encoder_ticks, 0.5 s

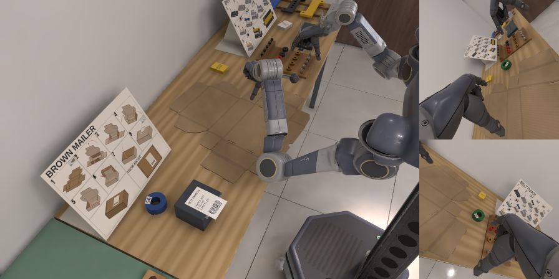R joints 57 61 -48 103 48 -98 17, 513 -316 197, 0 0 -100, 100 0 0, 72, tips 15 -12 123, 15 105 124, 6 44 75, -10 40 66, -22 39 60. L joints 10 58 -41 88 42 -79 -17, 579 -16 198, 32 -1 -95, -50 85 -18, 72, tips 15 12 123, 15 -105 124, 6 -43 75, -10 -40 66, -22 -39 60. Torso joints 514. Base. Camera 66 928 1063, 41 -54 -74, -80 -59 -2
2695,2737,1502,3220,2593,936,2243,72,15,-12,123,15,105,124,6,44,75,-10,40,66,-22,39,60,2164,2710,1578,3049,2531,1151,1852,72,15,12,123,15,-105,124,6,-43,75,-10,-40,66,-22,-39,60,514,0,0,2048

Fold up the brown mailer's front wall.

2695,2737,1502,3220,2593,936,2243,72,15,-12,123,15,106,124,6,44,75,-10,40,66,-21,39,60,2298,2752,1373,2983,2770,1220,1812,72,15,12,123,15,-106,124,6,-44,75,-10,-41,66,-21,-39,60,514,0,0,2048
